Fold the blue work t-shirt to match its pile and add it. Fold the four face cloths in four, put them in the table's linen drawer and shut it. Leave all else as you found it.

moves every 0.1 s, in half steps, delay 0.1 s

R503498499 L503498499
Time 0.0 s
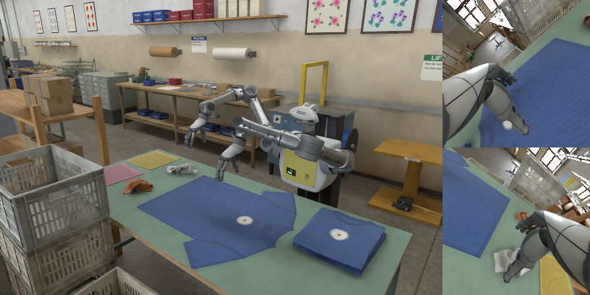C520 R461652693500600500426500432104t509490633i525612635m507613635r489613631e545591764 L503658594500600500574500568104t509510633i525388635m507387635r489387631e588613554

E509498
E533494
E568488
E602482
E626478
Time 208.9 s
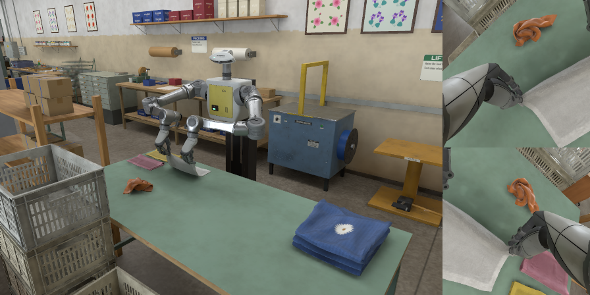C520 R413672704525593529439538431000t517540635i526555636m505554636r489552632e375613788 L453672669525592529561462569000t518452634i524437635m506451634r489448631e545621663

Rt505535484 Lt503471485
Rt505535484 Lt503471485
Rt505535484 Lt503471485
Rt505535484 Lt503471485
R501500504t505535484 L503498503t503471485
R504500507t505535484 L505498506t503471485
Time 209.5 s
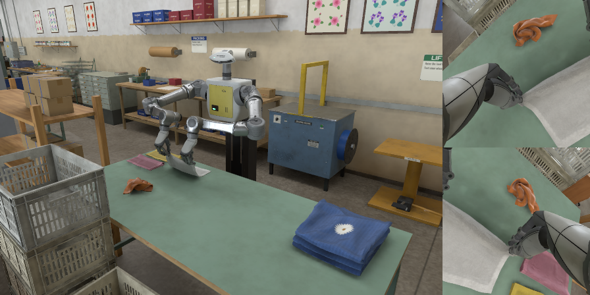C520 R412672704525593528439538430000t517540635i526555636m505554636r489552632e375613788 L452673669525593528561462569000t518452634i524437635m506451634r489448631e545621663

R506500510t505535484 L509500513502498499500t503471485
R509500513502498499500t505535484 L513500518t503471485
R513502518502498496500t505535484 L517502522503498497500t503471485
R515504524503498495500t505535484 L521502527502496496500t503471485
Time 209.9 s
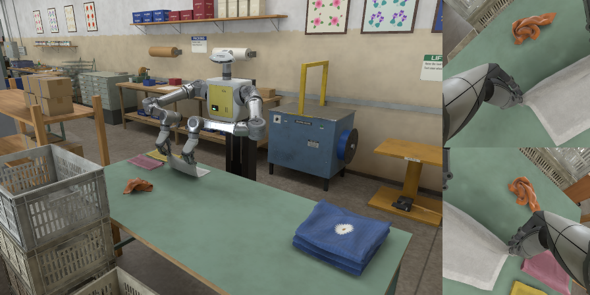C520 R414673705525592529440538430000t517540635i526555636m505554636r489552632e375614789 L454673671525592529561461570000t518452634i524437635m506451634r489448631e546622663

R518506527505498496500t505535484 L525504531503496495500t503471485
R518506527505496496500t505535484e500500503 L526506533505496496500t503471485
R521508527505496496500t505535484e500500503 L526508533505498496500t503471485
R520508525506496495500t505535484 L526508533505498496500t503471485
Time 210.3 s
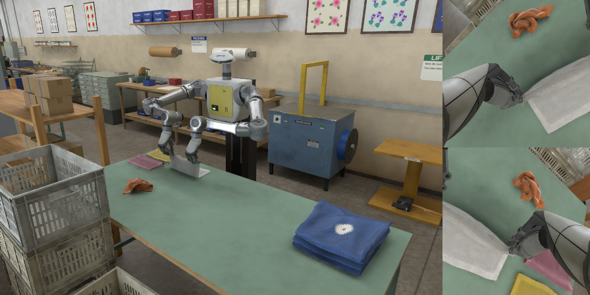C520 R417674710527591532442542430000t517540635i526555636m505554635r489552632e374615791 L459674677527591532557458570000t518452634i524437635m506451634r489448631e549623663

R518512527506498495500t505535484 L525510534506498495500t503471485
R517512525505498496500t505535484 L525512534506498495500t503471485
R518514527505498496500t505535484 L523514533506498495500t503471485
R518514527506498495500t505535484 L526514533506498495500t503471485
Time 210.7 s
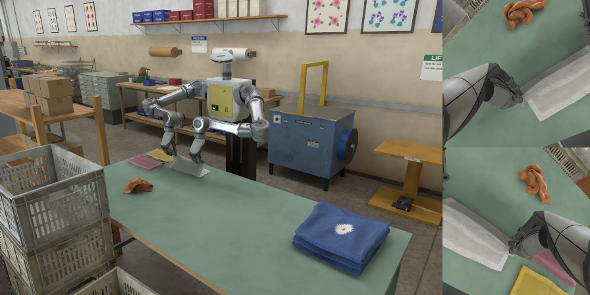C520 R421677715529589536445546431000t517540635i526555636m505554635r489552632e374616792 L464677684529589536555454569000t518452634i524437635m506451634r489448631e551625664

R518514527507498496500t505535484 L526514533506498495500t503471485
R520516525507498496500t505535484 L525516534506498495500t503471485
R518516524506496495500t505535484 L522516531506496495500t503471485e510506502
R517518525t505535484 L523518533506498495500t503471485
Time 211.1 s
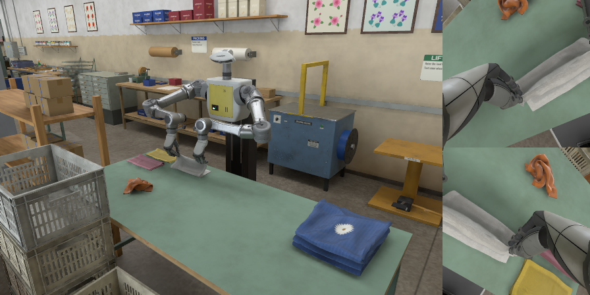C520 R425680720531586540447550432000t517540635i526555636m505554635r489552632e374618794 L469680690531586540553450568000t518452634i524437635m506451634r489448631e554627665

R517516525505498496500t505535484 L524518530505498496500t503471485
R518518527505498496500t505535484 L523518533506498498500t503471485
R518516524505498496500t505535484 L522518528506498498500t503471485
R516516521503498497500t505535484 L520518525505498496500t503471485
